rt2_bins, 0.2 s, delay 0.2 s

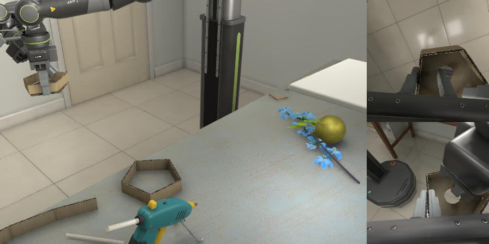R 548 -108 81, -36 61 -70, 86 51 0, 4. L 601 -46 63, 0 0 -100, -43 -90 0, 35. Camera 966 861 445, -62 -62 -48, -71 71 0

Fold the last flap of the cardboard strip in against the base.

0 128 128 128 128 128 128 245 128 128 128 128 128 128 179
